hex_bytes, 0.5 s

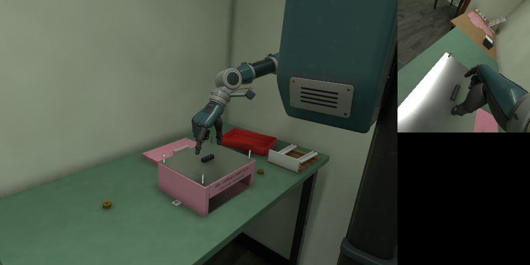R 41 368 830, 2 100 1, -69 1 -72, 61, tips 15 -5 124, 15 98 125, 6 44 74, -10 40 66, -22 39 59. Camera 1322, 1 36 93, 100 -3 0

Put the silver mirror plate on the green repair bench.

7F08068567DD7EB80184C80189B80180375F800800800800800800800800800800
